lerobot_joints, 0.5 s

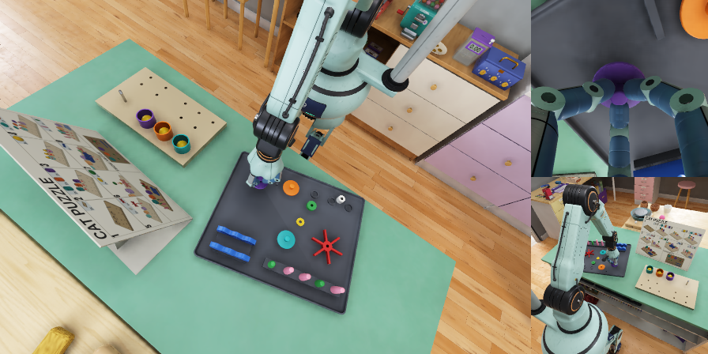R joints -6 32 116 -2 24 -42, 417 51 52, 1 0 -100, 65 76 1, 10, tips 0 -13 145, 11 6 145, -11 6 145. Torso joints 274. Base. Camera 697 154 688, -41 -13 -90, -57 81 14
{"j1.pos": -6.4, "j2.pos": 31.7, "j3.pos": 116.1, "j4.pos": -1.7, "j5.pos": 23.8, "j6.pos": -41.7, "grip.pos": 7, "thumb_x.pos": 0.0, "thumb_y.pos": -13.4, "thumb_z.pos": 145.4, "index_x.pos": 10.9, "index_y.pos": 6.4, "index_z.pos": 145.3, "middle_x.pos": -11.4, "middle_y.pos": 6.5, "middle_z.pos": 145.0, "t1.pos": 273.8, "forward.pos": 0.0, "left.pos": 0.0, "turn_left.pos": 0.0}

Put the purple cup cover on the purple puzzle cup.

{"j1.pos": 7.0, "j2.pos": 28.3, "j3.pos": 113.3, "j4.pos": 1.3, "j5.pos": 30.3, "j6.pos": -57.0, "grip.pos": 0, "thumb_x.pos": 0.0, "thumb_y.pos": -3.3, "thumb_z.pos": 140.3, "index_x.pos": -1.9, "index_y.pos": -1.7, "index_z.pos": 137.0, "middle_x.pos": 1.3, "middle_y.pos": -0.7, "middle_z.pos": 137.5, "t1.pos": 273.8, "forward.pos": 0.0, "left.pos": 0.0, "turn_left.pos": 0.0}
